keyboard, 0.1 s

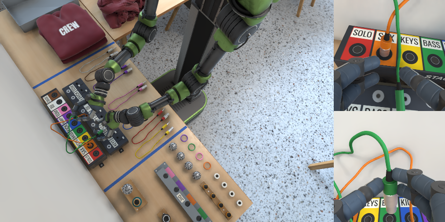R -334 1026 343, -75 27 -61, -64 -6 76, 10, tips 0 -14 144, 12 11 146, -12 15 146. L -248 1129 284, -64 58 -51, -65 -6 76, 24, tips 0 21 145, 12 -20 147, -12 -20 147. Base. Camera 2020, 9 93 35, 100 -9 0

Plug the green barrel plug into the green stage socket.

R> x10 L> f4 w2 i3 q1 l2
